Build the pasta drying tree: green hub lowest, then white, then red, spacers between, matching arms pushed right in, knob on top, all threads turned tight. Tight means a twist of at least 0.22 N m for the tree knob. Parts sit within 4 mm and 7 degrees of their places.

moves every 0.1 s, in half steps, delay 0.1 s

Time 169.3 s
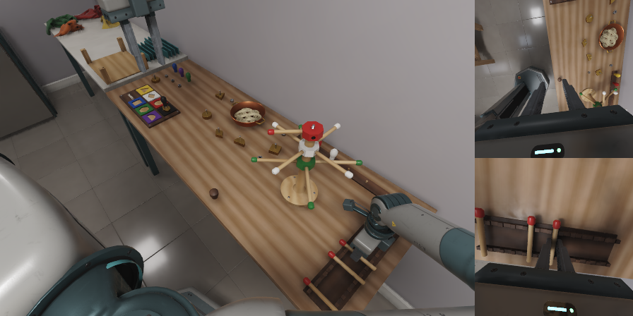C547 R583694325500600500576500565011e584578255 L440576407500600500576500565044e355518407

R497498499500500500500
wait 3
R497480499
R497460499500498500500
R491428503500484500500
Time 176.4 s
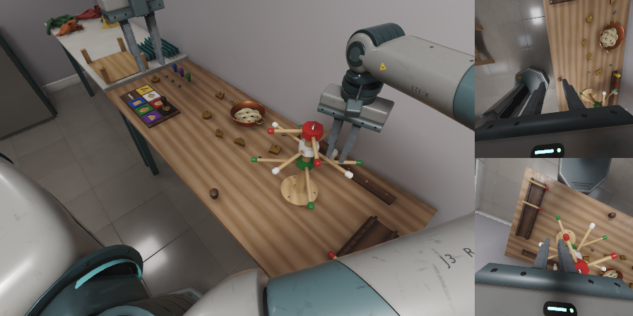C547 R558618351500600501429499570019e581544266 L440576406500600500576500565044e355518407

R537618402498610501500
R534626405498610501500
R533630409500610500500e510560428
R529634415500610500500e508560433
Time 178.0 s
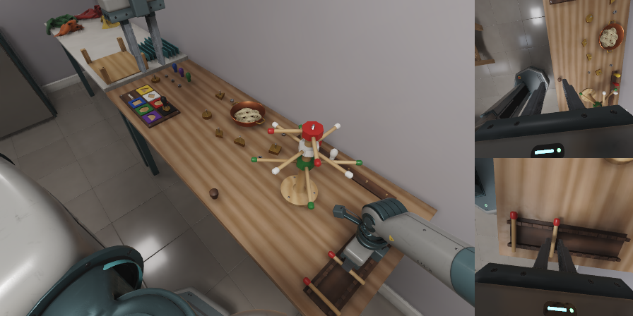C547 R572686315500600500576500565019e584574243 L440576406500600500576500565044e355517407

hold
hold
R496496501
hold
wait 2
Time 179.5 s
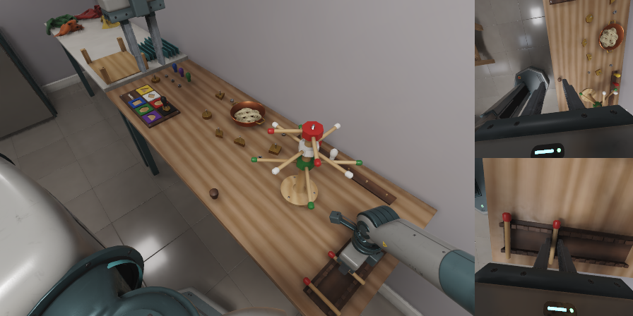C547 R572694315500600501576500564019e584578246 L440576407500600500576500565044e355517407

hold
R497498499500500500481
hold
hold
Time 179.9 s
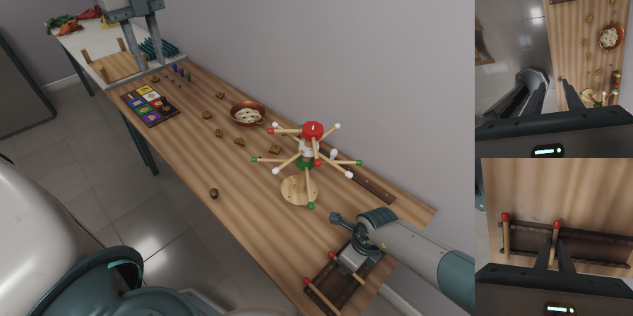C547 R571694315500600501576500564011e584579246 L440576407500600500576500565044e355517407

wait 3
R498480501e501486504
R499458503500496500500
R503428509500482500500
R507406519500464500500
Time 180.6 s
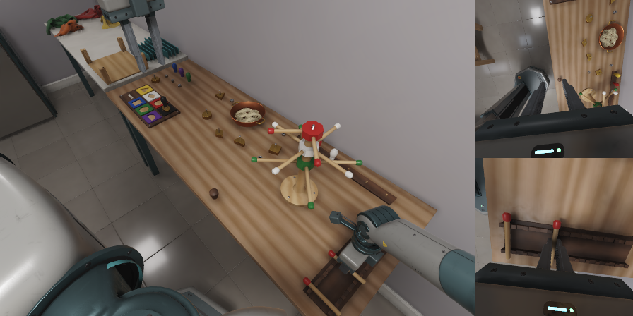C547 R571691316500600501576500565011e584576245 L441576407500600500576500565044e355517407

R512392534500438500500
R516388545500416500500e503454520
R520392555498400501500e501452533
R521400558499394498500e502456540
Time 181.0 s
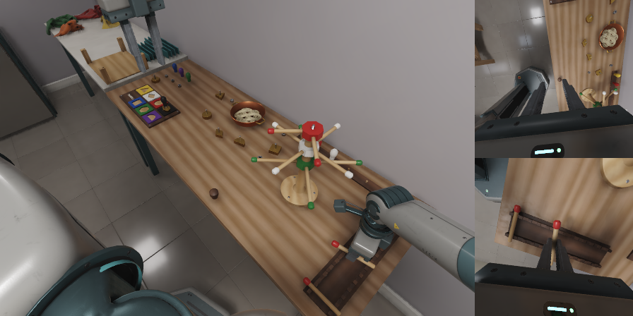C547 R574672322500600501542500591011e584569245 L440576406500600500576500565044e355517407

R521408558499392498500e501464544
R521412558500392500500e500468542
R524418560500392500500e499464549
R526424561500392500500
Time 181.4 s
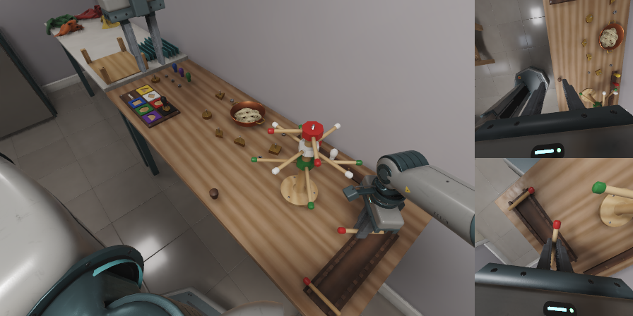C547 R578660331500600500491500600011e584563251 L440576407500600500576500565044e355517407

R527428563502392499500
R527430563500392500500
R529434562500392500500
R529438564500392500500
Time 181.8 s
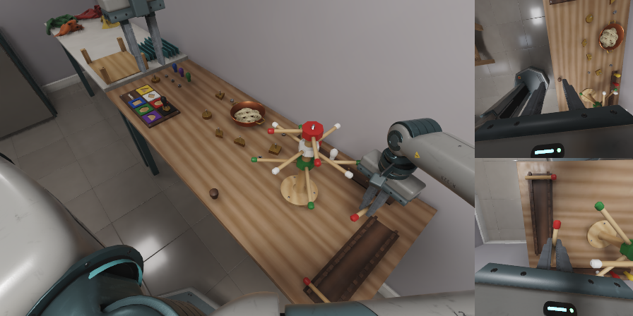C547 R582648341499600500436500577011e584559259 L440576407500600500576500565044e355517407

R532442565502392499500e491482565
R532446565502390499500e490482565
R530448566502390499500e488486568
R527450565500390500500e485486571
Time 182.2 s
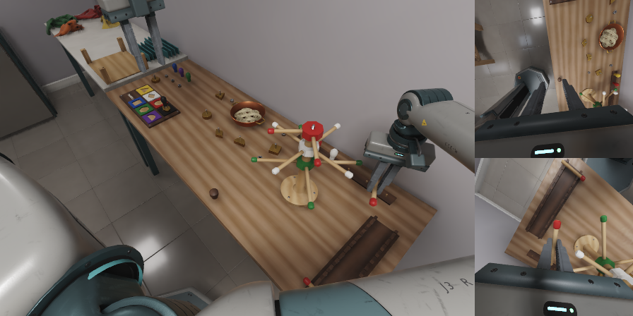C547 R588639351499600500404499527011e582556269 L440576407500600500576500565044e355517407

R522452567500392500500
R516454569500392500500
R508456569502392499500
R499458568502392499500
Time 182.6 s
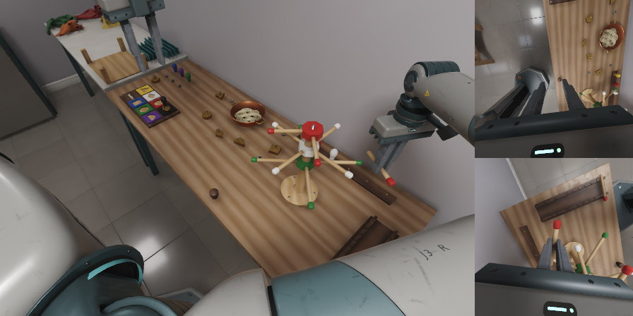C547 R592632363499600499405499468011e580554280 L440576407500600500576500565044e355517407

R487460571502392499500
R477462572501392497500
R463466573499392498500
R449470571499396498500e466492576
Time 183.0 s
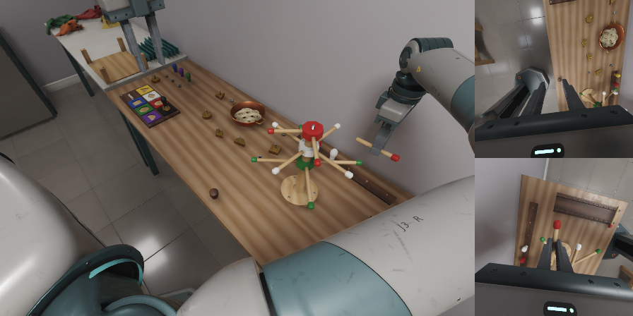C547 R590626374500600500440499420011e576553291 L440576407500600500576500565044e355517407

R435480562500410500500e469492567
R425490552502428499500
R427498535502454499500
R439502520500476500500
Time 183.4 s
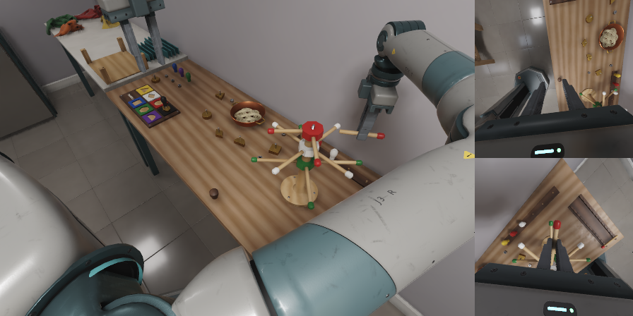C547 R580623384501600499485499401011e572552300 L440576407500600500576500565044e355517407

R460502506501490502500
R479502501
hold
hold
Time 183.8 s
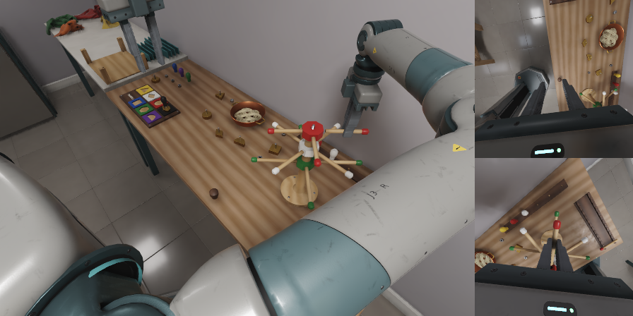C547 R573624386500600500492500400011e571552301 L440576407500600500576500565044e355517407

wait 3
R499498496
hold
hold
R496498495
R492498495499498498500
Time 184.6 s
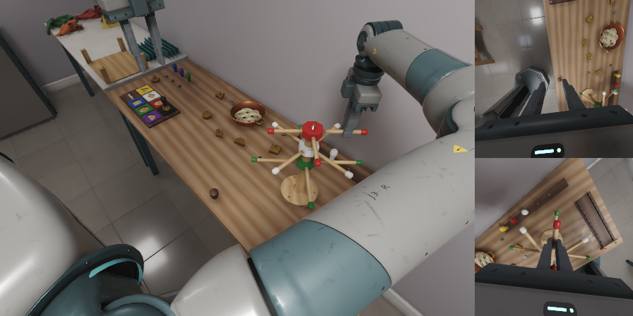C547 R573624386500600500492500400011e571552301 L440576407500600500576500565044e355517407

R488498496
R484498497
R478498499500500500500
R475498501
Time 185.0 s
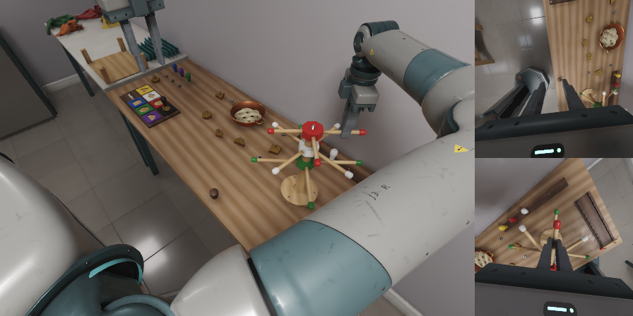C547 R571624386501600499493499400011e571552301 L440576407500600500576500565044e355517407

R468498501
R464498500
R462498501
R462498501
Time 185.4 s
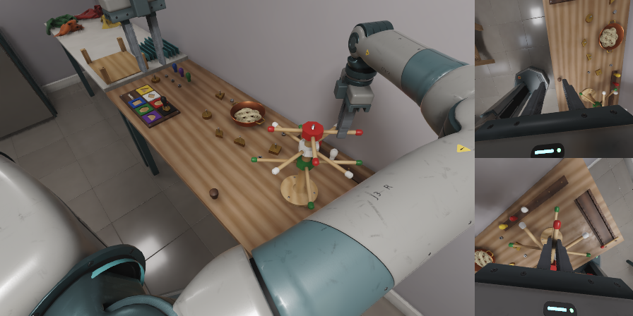C547 R569624386501600500492500400011e571551301 L441576407500600500576500565044e355517407

hold
R477498500
hold
hold
R489498498
